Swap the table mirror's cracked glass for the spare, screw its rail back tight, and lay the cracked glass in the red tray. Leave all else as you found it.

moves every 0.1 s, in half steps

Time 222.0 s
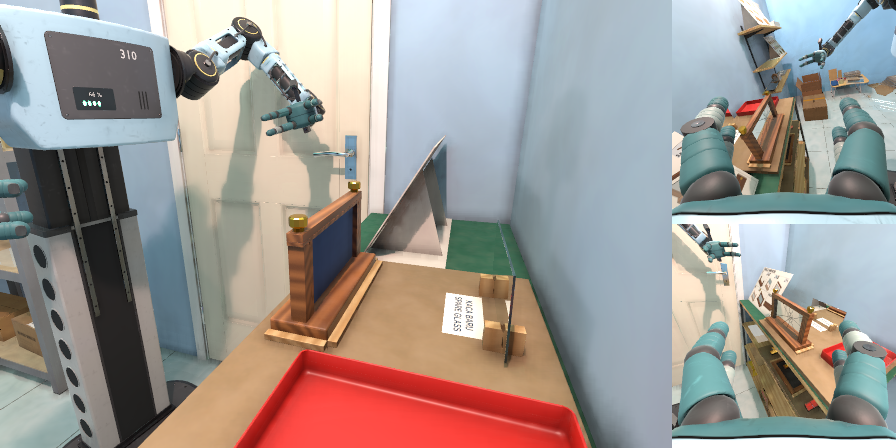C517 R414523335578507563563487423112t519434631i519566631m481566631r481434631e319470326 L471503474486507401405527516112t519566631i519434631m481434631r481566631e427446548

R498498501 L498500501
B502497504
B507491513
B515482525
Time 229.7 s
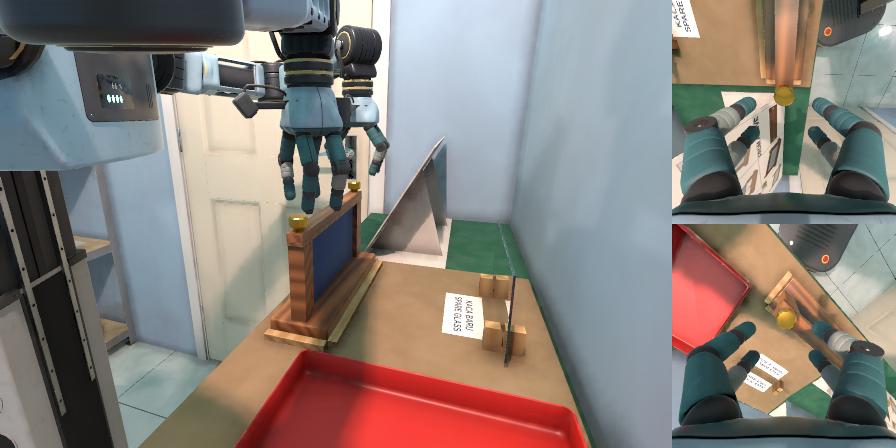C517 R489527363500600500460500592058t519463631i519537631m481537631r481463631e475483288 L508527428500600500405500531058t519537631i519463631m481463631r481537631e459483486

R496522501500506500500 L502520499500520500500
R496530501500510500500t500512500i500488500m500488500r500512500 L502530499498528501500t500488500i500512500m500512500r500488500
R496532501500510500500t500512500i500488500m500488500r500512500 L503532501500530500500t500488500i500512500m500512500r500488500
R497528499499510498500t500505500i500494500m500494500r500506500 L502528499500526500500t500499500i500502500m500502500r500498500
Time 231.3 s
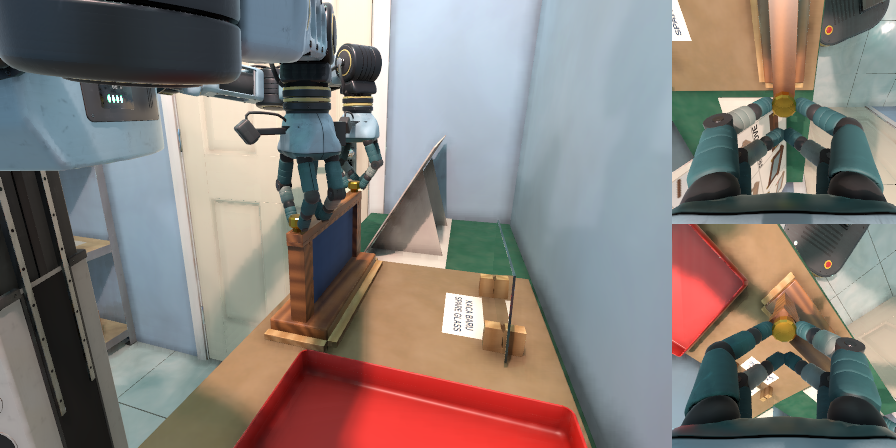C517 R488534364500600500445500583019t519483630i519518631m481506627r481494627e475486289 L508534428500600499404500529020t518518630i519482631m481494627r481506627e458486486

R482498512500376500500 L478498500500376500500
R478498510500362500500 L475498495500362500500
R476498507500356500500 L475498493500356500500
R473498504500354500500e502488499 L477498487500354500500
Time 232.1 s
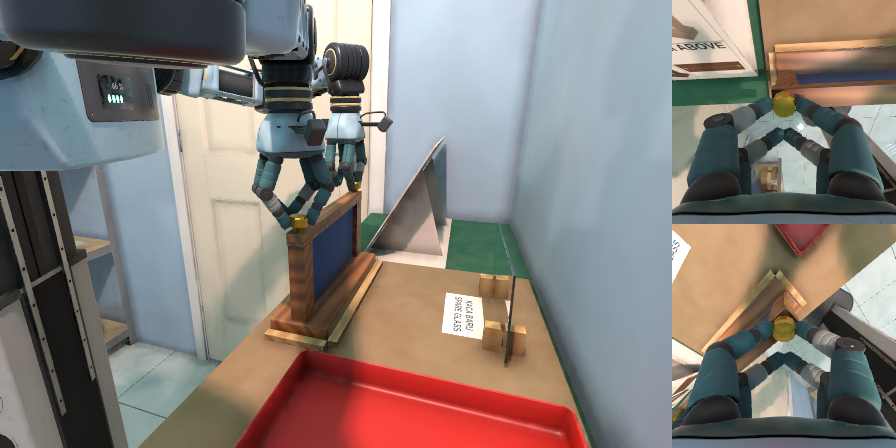C517 R482534365500600500417500444019t519482630i519518630m481506627r481494627e475484289 L502534425500600500471500404019t518518630i519482631m481494627r481506627e457489486

R482498481500354500500 L497498475500354500500e516504481
R487498477500354500500 L503498476500354500500
R491498477500354500500 L507498478500354500500
R496498476500354500500 L511498480499354498500
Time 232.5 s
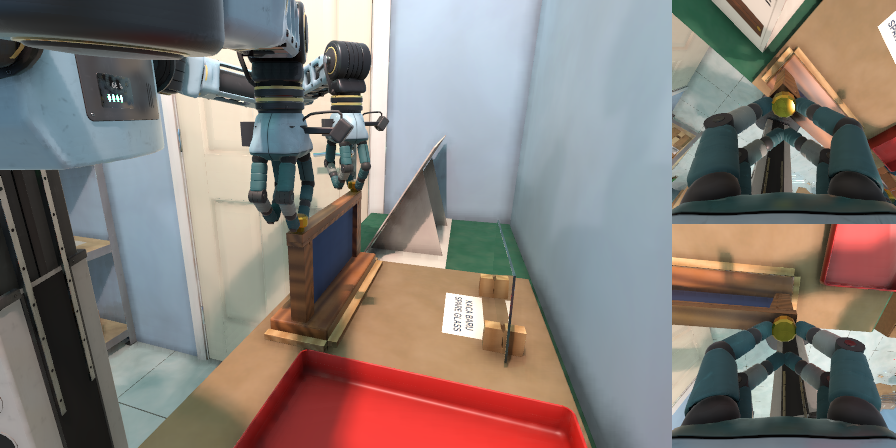C517 R480534363500600500475500403019t519482630i519518630m481506627r481494627e473483286 L502534422500600501542501409019t518518630i519482631m481494627r481506627e459490483

R500498476500354500500 L514498485499352498500
R504498478500352500500 L516500489500352500500
R510498479500352500500 L519498492500352500500
R513498484500354500500 L520498498500354500500
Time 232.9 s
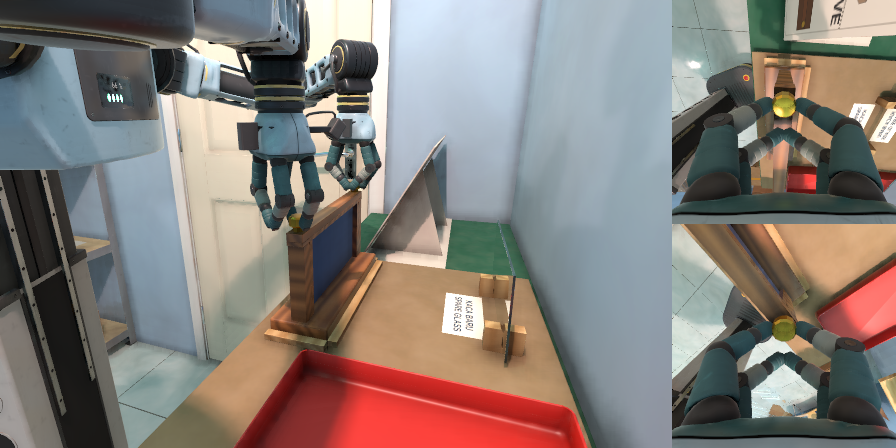C517 R481534359500600500556500417019t519483630i519518630m481506627r481494627e471483283 L505534420500600500596500471019t518518630i519482631m481494627r481506627e461491481

R517498486500354500500e495492493 L521498502502354499500
R519498492500354500500e498490494 L519498506502354499500
R521498495500354500500 L517498510502354499500
R520498501500354500500 L513498515499354498500
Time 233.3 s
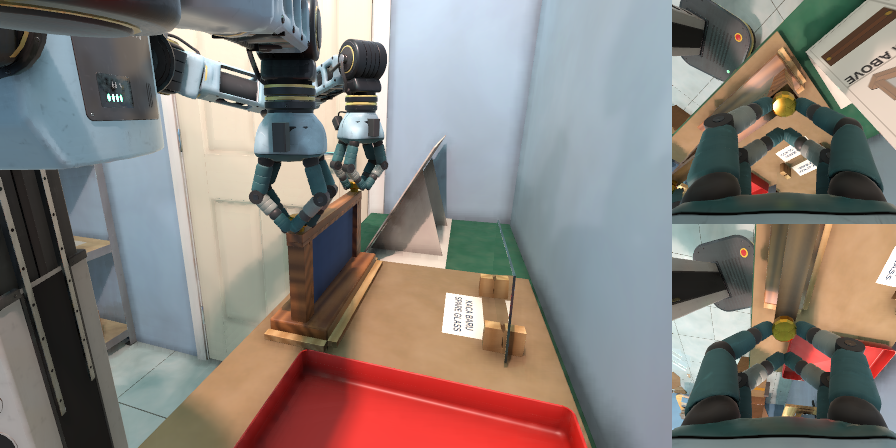C517 R484534357499600500600501496019t519483630i519518630m481506627r481494627e471482282 L509534420499600500580500561020t518518630i519482631m481494627r481506627e462493479

R518498505500354500500 L510498518499354498500
R517498510500352500500 L506498520500354500500
R515498511502360499500 L502498520500362500500
R510498510502400499500 L499498516500400500500
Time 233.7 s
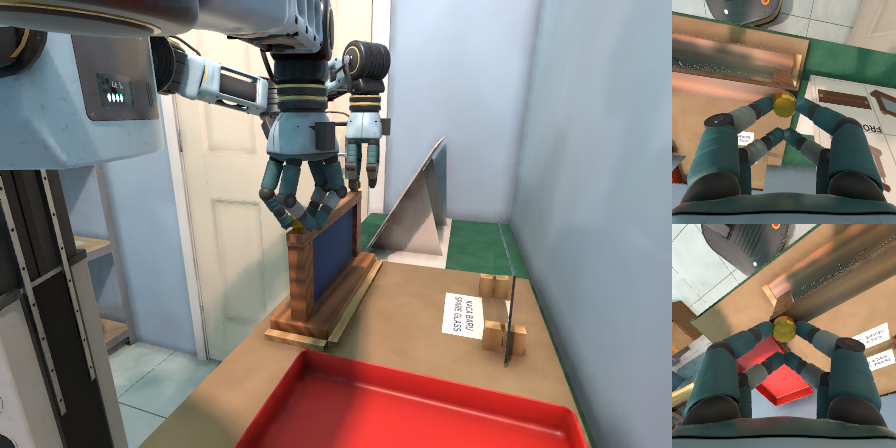C517 R488534358499600500570501571019t519483630i519518630m481506627r481494627e472482284 L511534424499600500509500600019t518518630i519482631m481494627r481506627e461494480

R503498505502444499500 L498498508500444500500
hold
hold
hold
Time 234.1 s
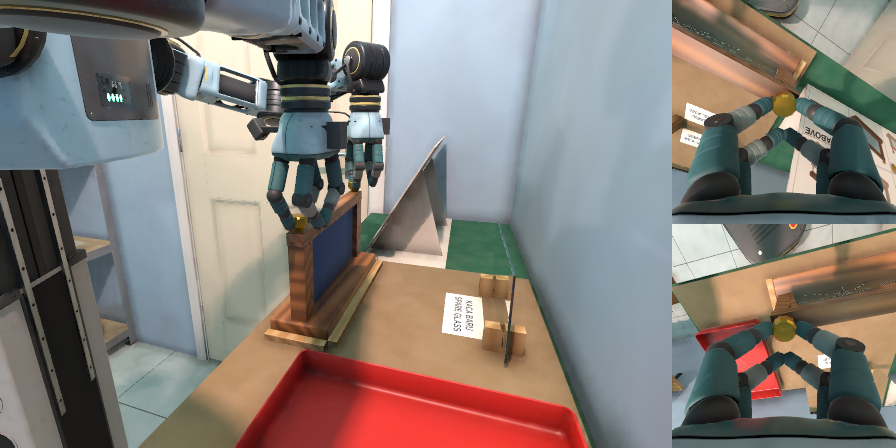C517 R488534359500600500551500586019t519483630i519518631m481506627r481494627e473482284 L511534425499600500485500599019t518518630i519482631m481494627r481506627e461495480

hold
R496498498500508500500t500507498i500489496m500496498r500504498 L498500497500508500500t500493498i500511496m500504498r500496498
R495500496500520500500t500499500i500499500m500501500r500501500 L498500497500520500500t499500500i500501500m500501500r500501500
R494500495500544500500t500498500i500502500m500502500r500498500 L497500492500544500500t500502500i500498500m500498500r500502500
R492500491500570500500t500496500i500504500m500504500r500496500 L497500488502570499500t500504500i500496500m500496500r500504500
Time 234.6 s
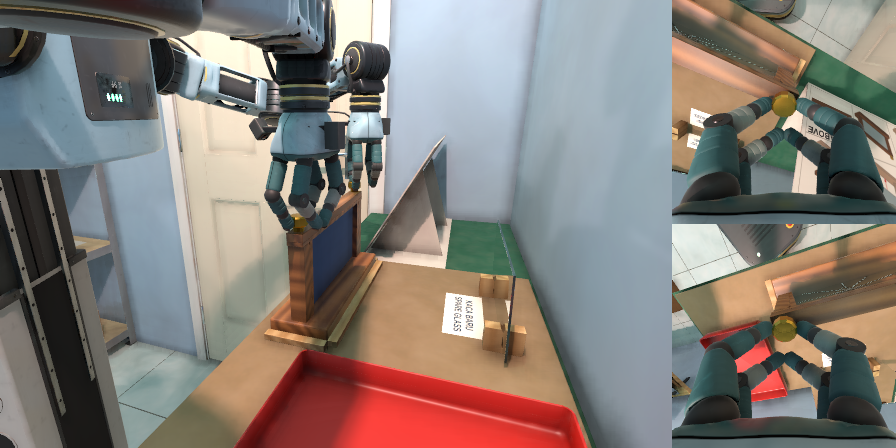C517 R488534359500600500559500581023t519481631i519520631m481508627r481493627e472482284 L511534424499600500494500600022t518519631i519481631m481493627r481508627e461495480

R485500489500602500500t500496500i500504500m500504500r500495500e494494492 L493500483502602499500t500504500i500496500m500495500r500504500
R479500488500628500500e492498488 L491500480500628500500
R476498490500646500500t500499500i500501500m500508502r500492502e493496490 L486498480500646500500t500501500m500492502r500508502
R475498495500654500500m500509503r500490503 L483498482500654500500m500490503r500510503
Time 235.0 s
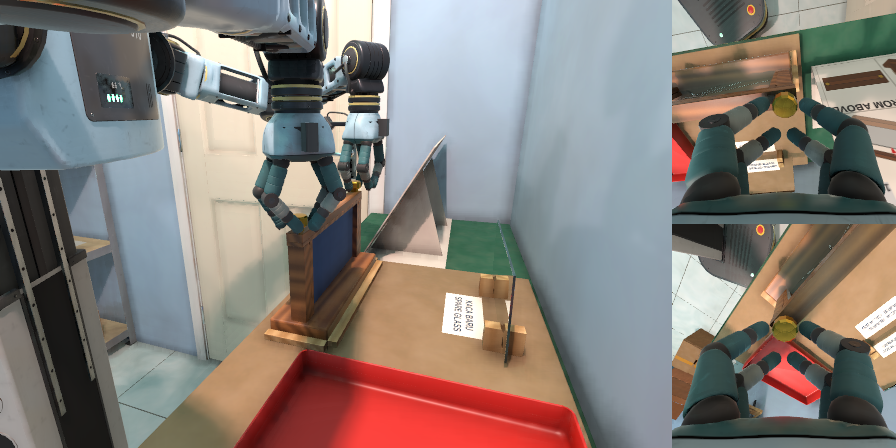C517 R486534357500600500596500528030t519477631i519523631m481512627r481488627e471481282 L510534421499600500557500582030t518523631i519477631m481488627r481512627e462493479

R474498501500656500500t500499500m500510503r500490503 L478500486500656500500m500490503r500510503
R476498507500656500500r500492502 L476498490500656500500m500492502r500507502
R476500511500656500500m500505501 L475498495500656500500r500505502
R480500516500656500500m500503501r500497501 L474498501500654500500m500497501r500503501
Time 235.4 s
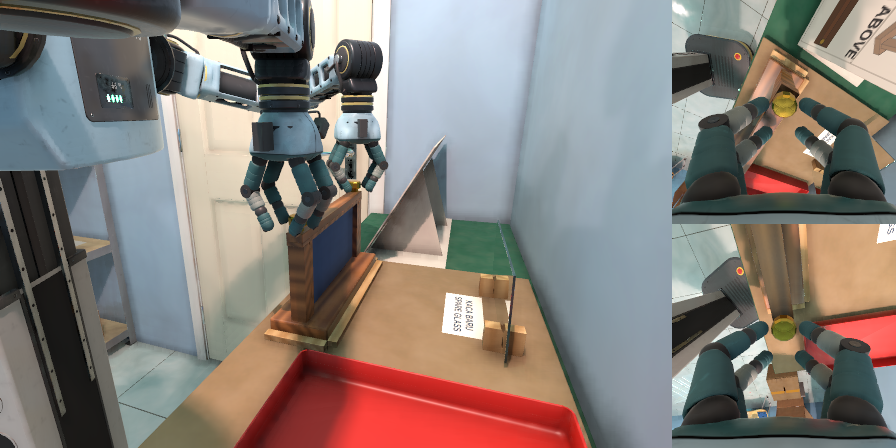C517 R482534358500600500582500443031t519476631i519523631m481521630r481478630e471482282 L507534419500600501600500508030t518523631i519477631m481478630r481521630e462492480

R482500520500656500500 L475500505500654500500t500501500
R489498522500656500500 L476500511500656500500
R494500523500656500500 L480498516500656500500
R499500523500656500500e513498523 L482498520500656500500
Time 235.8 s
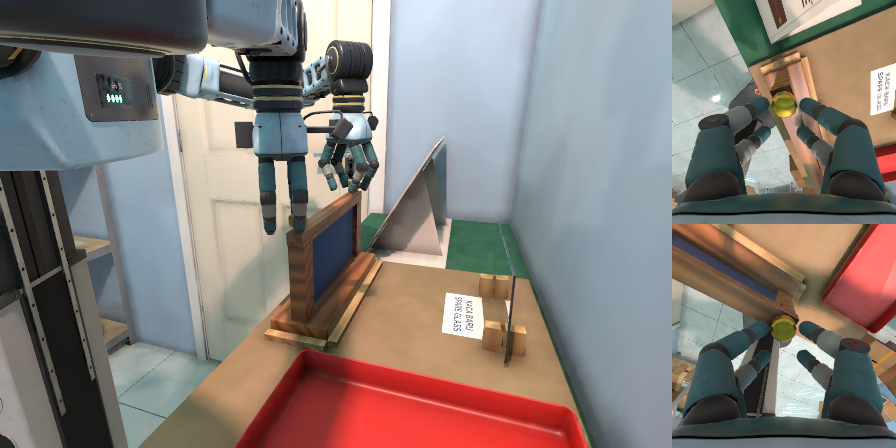C517 R480534361500600500518500402031t519476631i519523631m481523631r481477631e473484285 L504534420500600500576500435031t518524631i519477631m481477631r481523631e460491483

R503500522500656500500m500501500e512502521 L488498521500656500500
R508498522500656500500e512498521 L491500523500656500500
R512498518500656500500e510506522 L499500523501656502500
R517498515500656500500e508508519 L504500524501656502500
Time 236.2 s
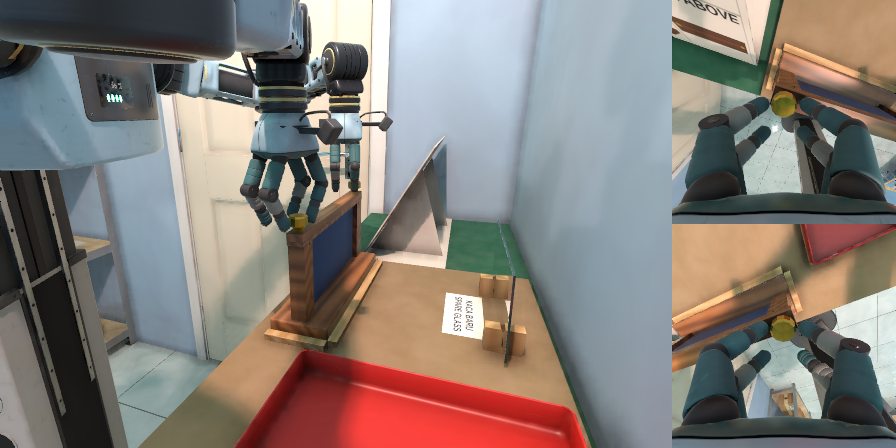C517 R481534364500600500435500424031t519476631i519523631m481523631r481477631e475484289 L502534424501600500498500400031t518524631i519477631m481477631r481523631e457489486

R521500510500656500500e505508511 L509498520500656500500
R522500504500656500500e503506508 L512498518500656500500
R522500497499656498500e502504506 L517498515500656500500
R520498494499656498500e500502500 L520498511500656500500
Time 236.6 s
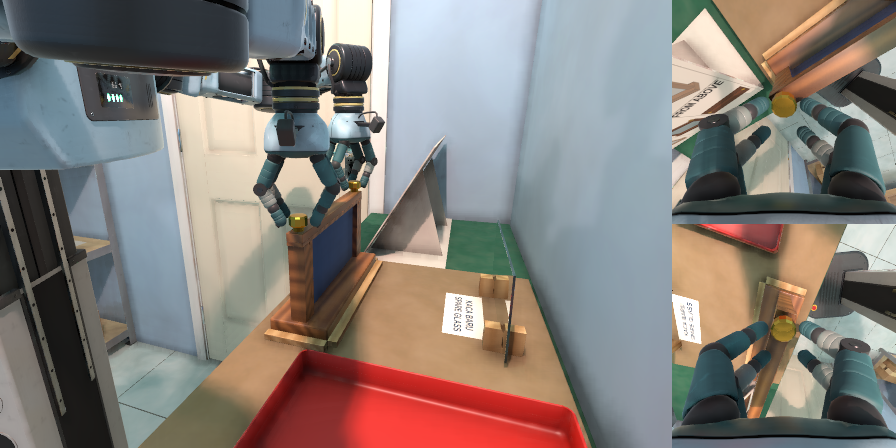C517 R485534366500600500400500503031t519476631i519523631m481524631r481477631e476485290 L504534428500600500421500439031t518524631i519477631m481477631r481523631e456487487

R518500488499656498500 L522498504500656500500
R516500484500646500500 L522498500500648500500
R511500488500606500500 L515498497500606500500
R504498492500558500500 L505500497500558500500
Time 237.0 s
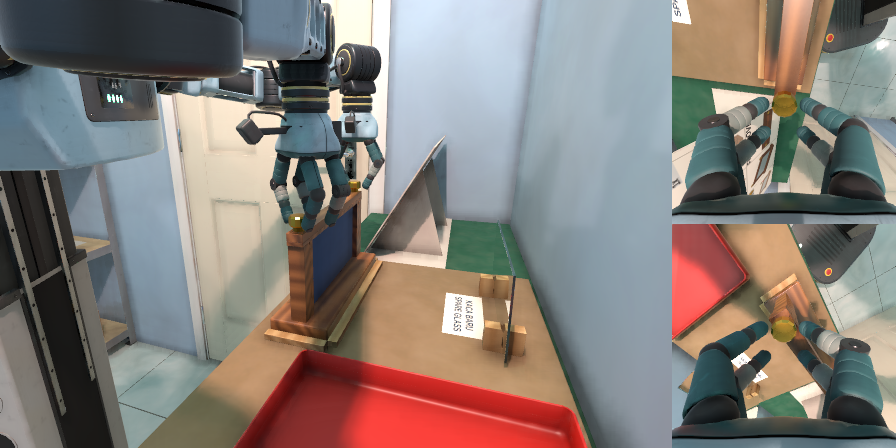C517 R488534364500600500443500582031t519476631i519523631m481524631r481477631e475485289 L508534429499600500404500528031t518524631i519477631m481477631r481523631e458487486

hold
hold
hold
hold
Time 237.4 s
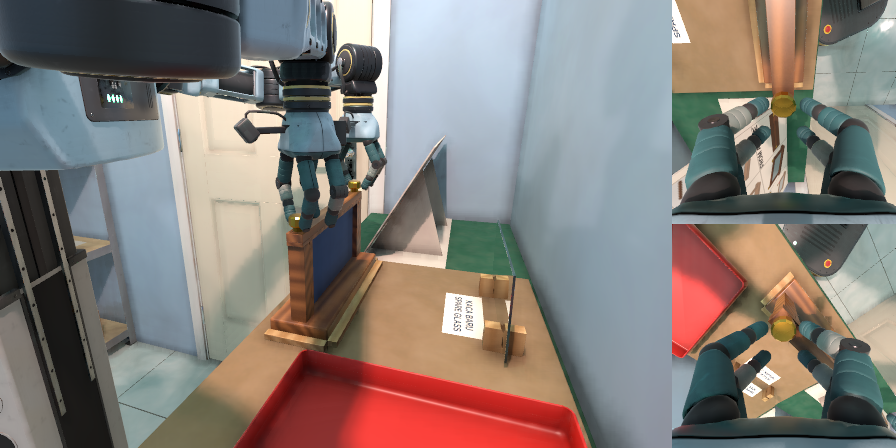C517 R489534364500600500451500587031t519476631i519523631m481524631r481477631e475486289 L508534428499600500407500536031t518524631i519477631m481477631r481523631e458487486

Rt500504500i500495500m500496500r500504500 Lt500496500i500505500m500504500r500495500
R497502499500498500500 L497500499500498500500
R497502499500494500500m500496500r500504500 L497500499500496500500t500496500i500505500m500504500
R497502499500492500500t500504500i500495500m500496500r500504500 L497500499500492500500t500496500i500501500m500504500r500496500
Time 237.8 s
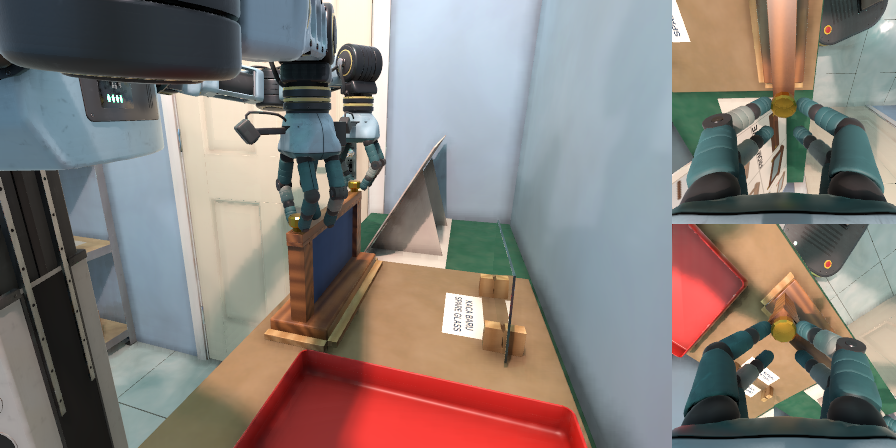C517 R489534364500600500450500586023t519480631i519520631m481520631r481480631e475486289 L508534428499600500406500535024t518520631i519480631m481480631r481519631e458487486

R497500502500484500500i500501500m500496500r500504500 L496498501502484499500t500496500m500504500r500497500
R495500503500474500500t500499500i500499500m500500501r500500501 L493498500502474499500t500498499i500506498m500504499r500496499
R493500505502452499500t500504499i500491497m500493498r500507498 L491498501500452500500t500493498i500515495m500511496r500489496
R490500507502430499500t500510496i500483493m500486494r500514494 L487500502499430498500t500488495i500523491m500517492r500482492
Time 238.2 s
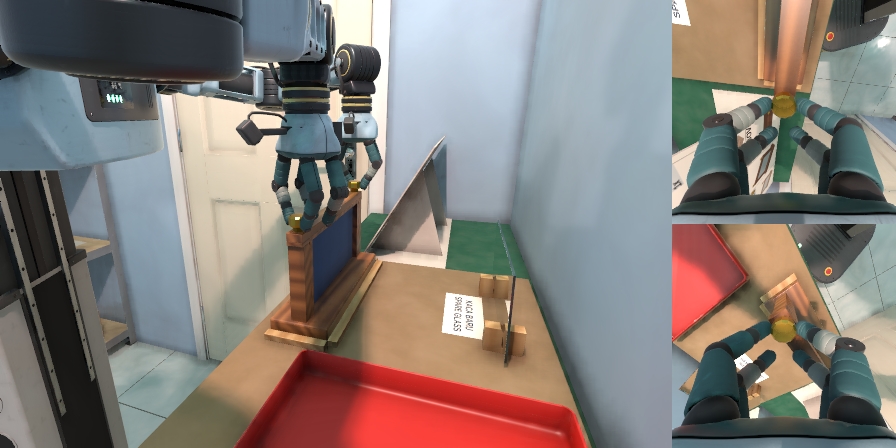C517 R488534364500600500439500579023t519480631i519519631m481518631r481483631e475486289 L508534429500600500403500522022t518519631i519481631m481485630r481514630e458487486

R484498509500398500500t500514495i500478491m500481491r500519491 L482500498499398498500i500522491m500516493r500483492
R480498509500372500500m500486493r500514493 L478498496500372500500t500486495i500523491m500512495r500488495e493500507
R476498507500356500500t500513495i500478491m500491496r500509496 L475498493500354500500
R475498503500348500500m500492497 L477498487500348500500
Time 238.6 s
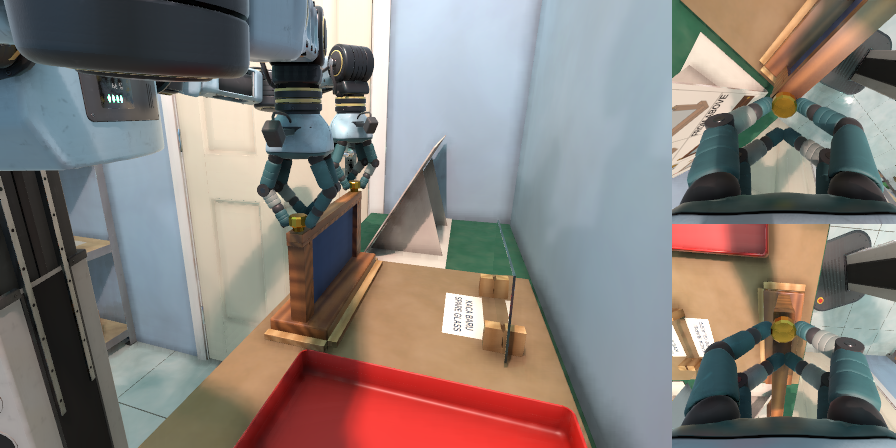C517 R485534366500600500401500515019t519482630i519518631m481506626r481494626e476485290 L504534428500600500414500449020t518518630i519482631m481494627r481505627e456487487

R473498496500346500500t500514495 L480498482500346500500
R475498493500346500500 L484498480500346500500
R477498487500346500500 L489498476500346500500
R479498483500346500500e492490481 L493498476500346500500
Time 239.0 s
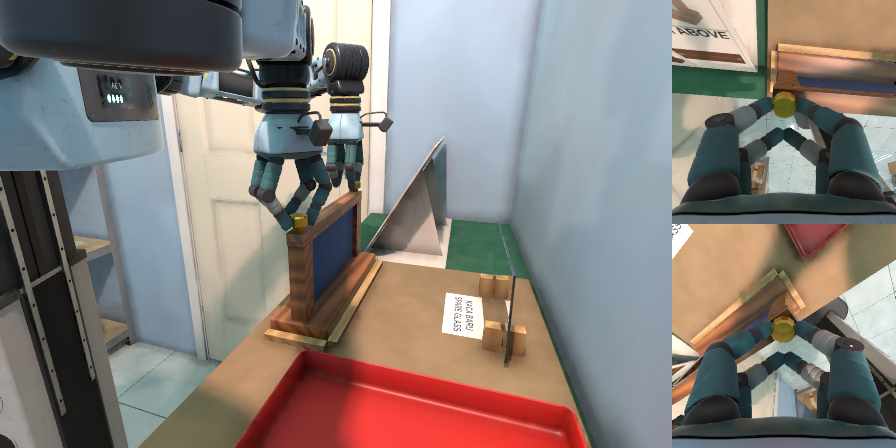C517 R482534365500600500419500442019t519482630i519518631m481506627r481494626e475485289 L502534425500600500474500403020t518518630i519483631m481494627r481505627e457488486

R484498480500346500500e491486480 L499498474500346500500
R487498477500346500500 L505498475500346500500
R493498476500346500500 L510498479499346498500
R497498475500346500500 L514498481499346498500
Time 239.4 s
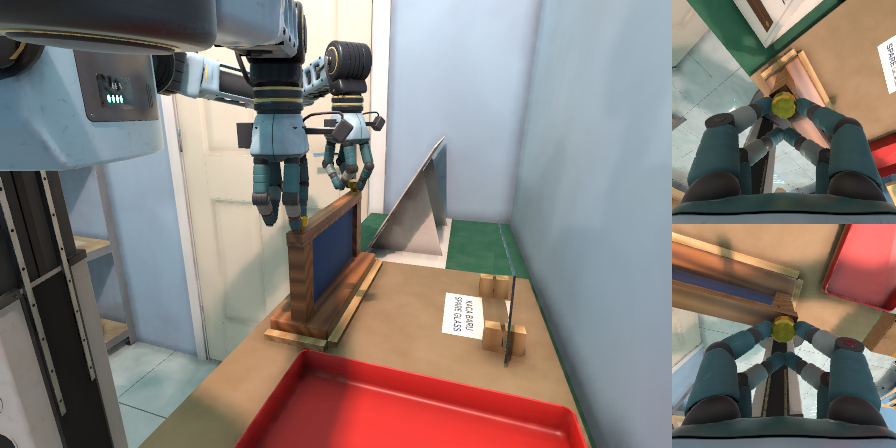C517 R480534361500600500504500400019t519482630i519518631m481506627r481494627e473483286 L503534421500600500566500425020t518518630i519482631m481494627r481505627e460490483

R503498476500346500500 L517498486499346498500
R507498478500346500500 L520498491500344500500
R512498482498346501500 L521498495500344500500
R516498484500346500500 L522498500500346500500
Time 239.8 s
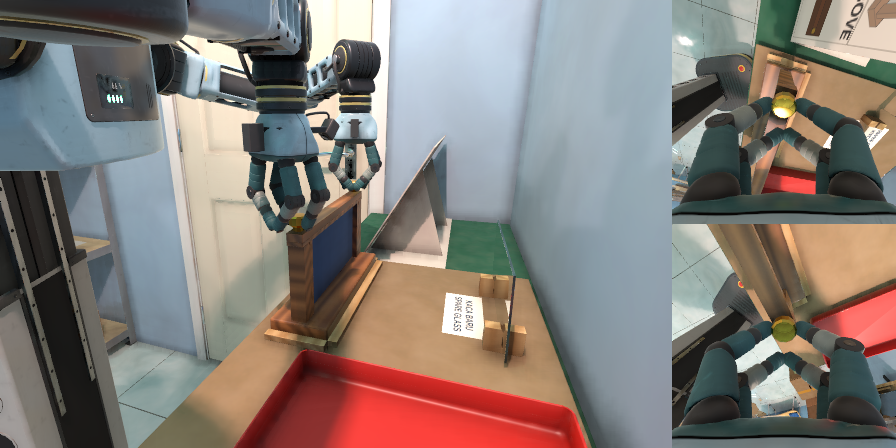C517 R481534358500600500572500431019t519482630i519518631m481506627r481494627e471483282 L506534419500600500600501493020t518518630i519482631m481494627r481505627e462492480

R519498489500344500500 L521498505500346500500
R520498494500344500500 L520498511502346499500t501487496i500522491m500507497r500493497
R522498500500344500500e505490507 L516498516502346499500e501504497
R521498505500346500500 L511498519502346499500e497502502
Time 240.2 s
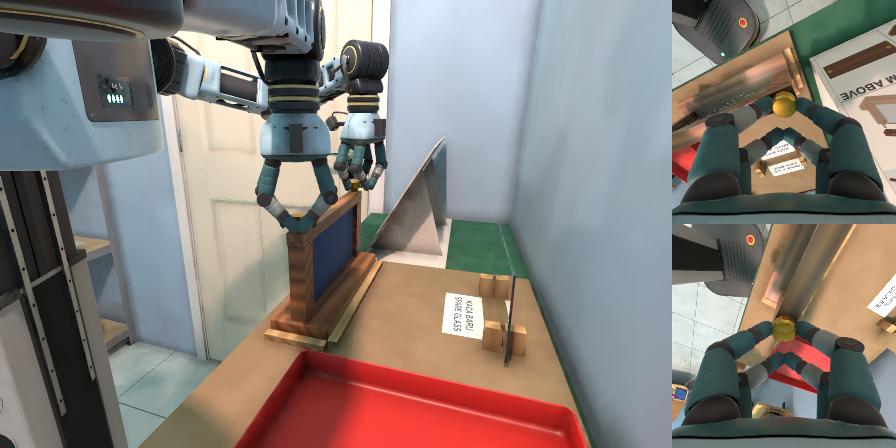C517 R485534357500600500599500513019t519483630i519518631m481506627r481494627e471482282 L510534421499600500569500573020t519518631i519482631m481494627r481506627e462493479

R518498509500346500500 L506498523500346500500t500488496i500521492
R515498514500354500500 L501498523500354500500t500489496i500519492m500505497r500495497
R510498510500394500500 L500498517500394500500t500490496i500518493m500504498r500496498
Li500517493m500503498r500497498
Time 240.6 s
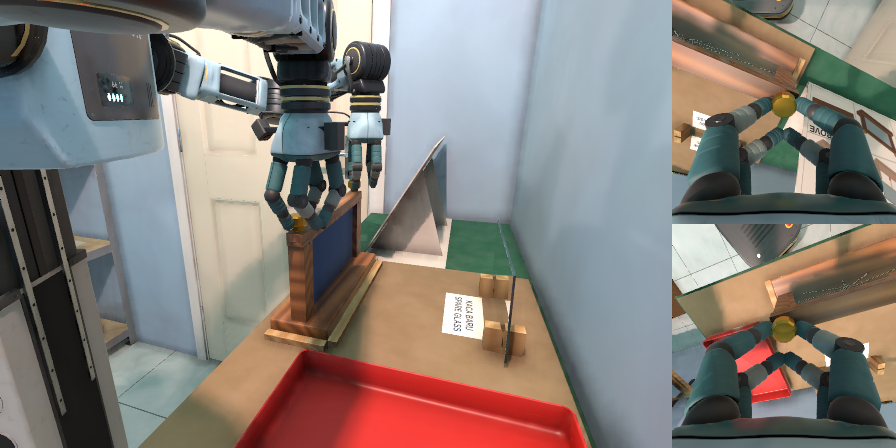C517 R488534359500600500555501583019t519483630i519518631m481506627r481494627e473481284 L511534425499600500490500599020t519518631i519482631m481493627r481506627e461494480

Lt500491497m500503499
Lt500490497i500518493m500505498r500495498
R497498499500498500500 Lt500488496i500521491m500507497r500493497
hold
hold
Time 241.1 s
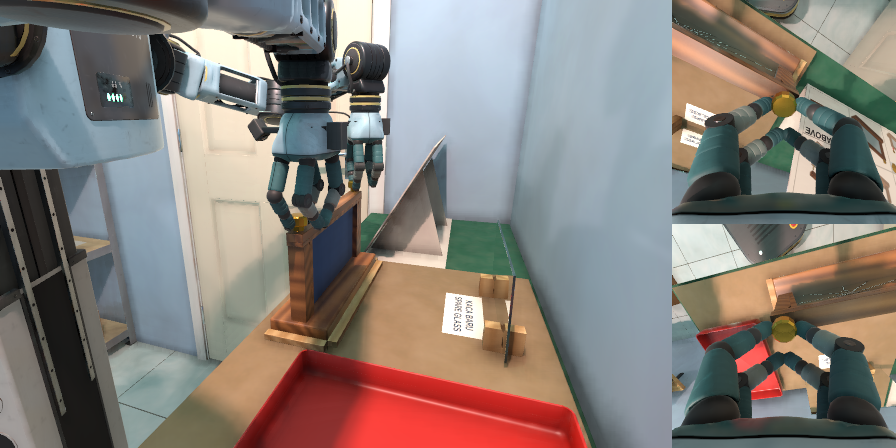C517 R489534359500600500551501586019t519483630i519518631m481506627r481494627e473481285 L511534425499600500485500599020t519518631i519482631m481493627r481506627e461494480

Lt500489496i500520492m500506497r500494497
R496498498500504500500t500506498i500488496m500496498r500504498 L497500499500504500500t500494499i500510497m500503499r500497499
R496500498500512500500t501500500i500501500m500501500r500501500 L498500497500510500500t500499500i500499500m500501500r500501500
R494500495500530500500t500498500i500502500m500502500r500498500 L497500495500530500500t500502500i500498500m500498500r500502500
R493500493500554500500t500496500i500504500m500504500r500496500 L496500491500554500500t500504500i500496500m500496500r500504500
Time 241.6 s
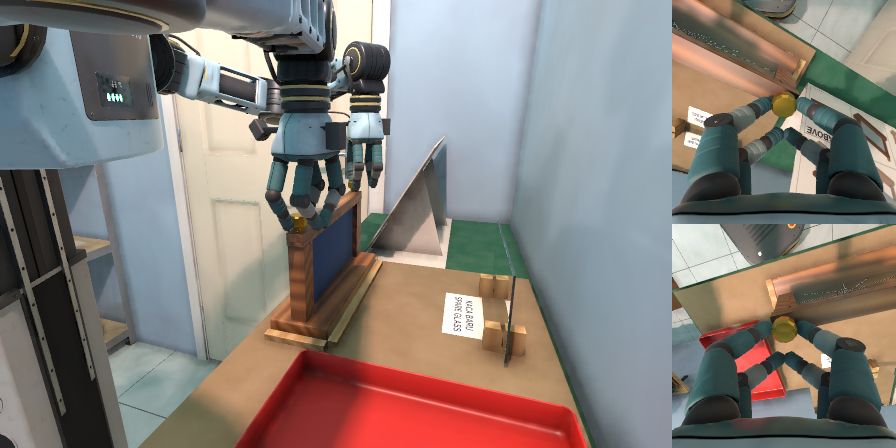C517 R488534359500600500554501584022t519482630i519520631m481507627r481494627e473481284 L511534425499600500488500599022t519519631i519481632m481493628r481507628e461494480

R488500489500586500500t500496500i500504500m500504500r500495500 L495500486500586500500t500506499i500495499m500490501r500510501
R482500488500616500500 L494498480500616500500t500505500m500488502r500512502
R478498489499638498500t500499500i500501500m500508502r500491502 L490498478500638500500t500502500i500498500m500489503r500512503
R475498493499650498500t499499500m500510503r500490503 L484498480500650500500m500492502r500508502
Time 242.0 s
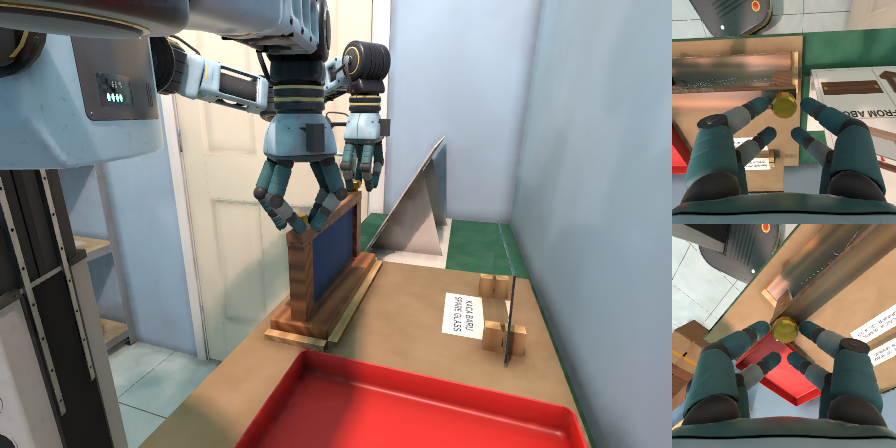C517 R487534357499600500588501547030t519478630i519524631m481511627r481489627e471482282 L511534422499600500538500593032t519524631i519476631m481484629r481516629e462493479

R474498498499656498500m500510503r500490503e498502497 L480500485499656498500t500499500m500495502r500505502
R473500504500656500500t499499501m500507503r500493503 L478498489499656498500m500497501r500503501
R475500510500656500500m500505502r500495502 L475498493500656500500
R479500515500656500500m500503501 L474498498500656500500
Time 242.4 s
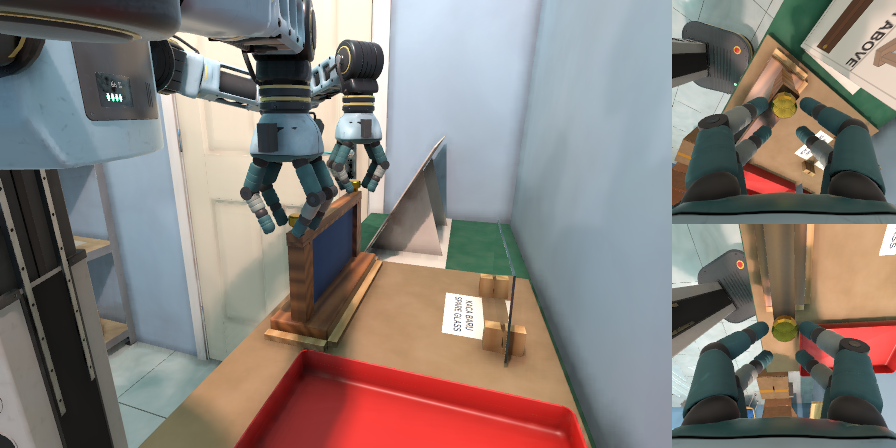C517 R483534357500600500593500462031t518477631i519523631m481521630r481479630e471483282 L508534420500600500596500529032t519524631i519476632m481478631r481522631e462492480

R482498517500656500500e509498513 L473500504500656500500m500499500r500501500
R485498520500656500500e510502515 L474500508500656500500
R490498524500656500500e513502523 L477498513500656500500
R495500525499656498500e514506524 L481498518500656500500
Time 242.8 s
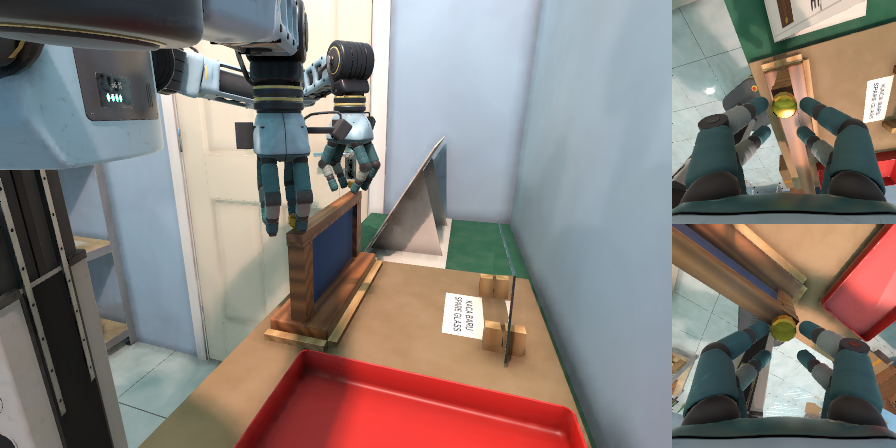C517 R480534361499600500518500402031t518476631i519523631m481523631r481477631e473483285 L503534421500600500576500435032t519524631i519476632m481477631r481523631e460490483

R501500523499656498500e513506523 L486500522500654500500
R508500522499656498500e512506521 L490500521500654500500
R511500519500656500500e510506522 L496498522500656500500
R514500517500656500500 L501498523500656500500
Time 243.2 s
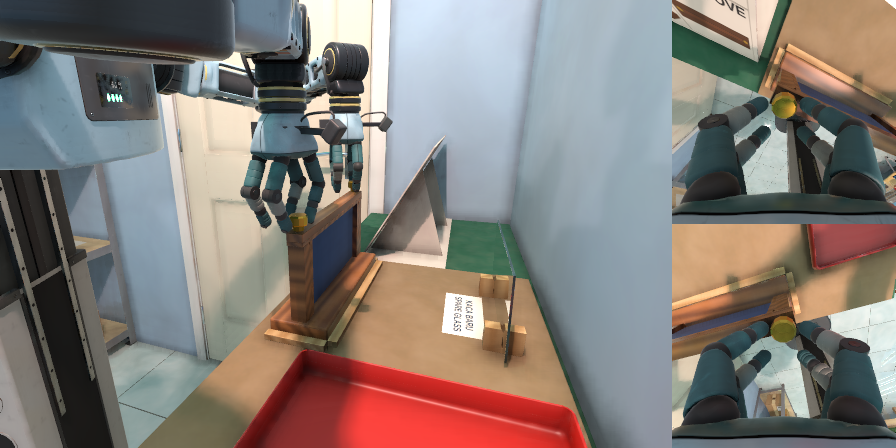C517 R481534364500600500444500417031t518476631i519523631m481523631r481477631e475484289 L502534424500600500509500400032t519524631i519476632m481477631r481523631e458489486

R518498512500656500500 L506498523500656500500
R522498507499656498500 L511500519500656500500
R523498501499656498500 L514500517500656500500
R521500495499656498500 L518498512500656500500
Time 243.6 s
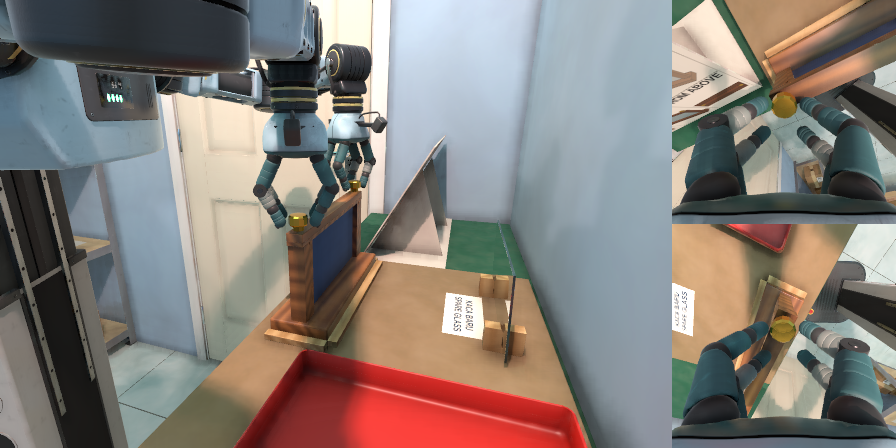C517 R485534366500600500400500503031t518476631i519523631m481523631r481477631e476485291 L504534428500600500421500439032t519524631i519476632m481477631r481523631e456488487

R520500491501656497500 L520498508500656500500
R517500486501656497500 L523498501500656500500
R514498485502628499500 L518498498502630499500
R506498488500582500500 L511498498502582499500
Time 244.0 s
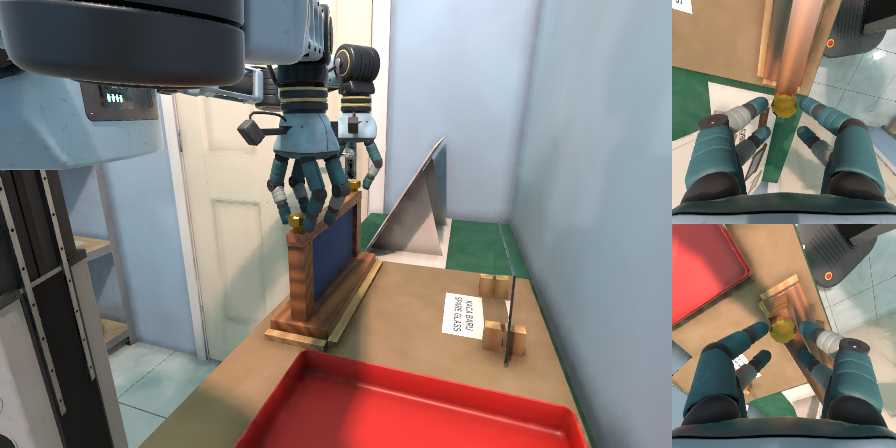C517 R488534364500600500438500578031t518476631i519523631m481523631r481477631e475486289 L508534429500600499402500521032t519524631i519476632m481477631r481523631e457487486

hold
hold
hold
hold
